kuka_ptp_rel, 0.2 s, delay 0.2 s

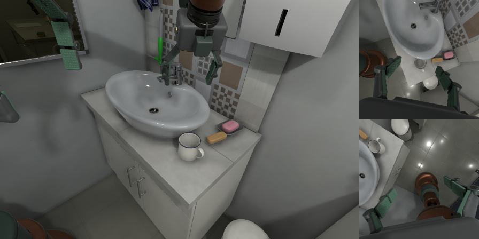R joints 100 34 -70 79 -78 98 -113, 510 30 427, 0 0 -100, 0 -100 0, 138. L joints 94 32 -80 31 -105 104 -67, 721 278 344, -7 42 -91, 99 17 0, 108. Torso joints 516. Camera 694 -196 553, 2 80 -60, 100 2 5

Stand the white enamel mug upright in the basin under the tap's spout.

R: PTP_REL {A1 0.10, A2 0.22, A3 0.50, A4 0.51, A5 -0.18, A6 0.36, A7 0.40}
L: PTP_REL {A1 0.34, A2 0.82, A3 -0.13, A4 1.38, A5 0.33, A6 0.19, A7 0.66}
SET_torso({t1 -19.1})
